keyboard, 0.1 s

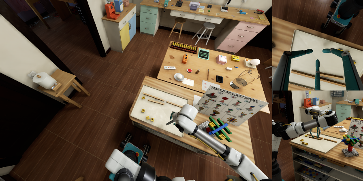R 290 799 134, 1 100 0, -82 1 57, 42, tips 0 -27 199, 24 14 199, -24 14 199. Base. Camera 933, -1 88 48, 100 1 0

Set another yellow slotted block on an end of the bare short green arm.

> a21 f9 w8 q2
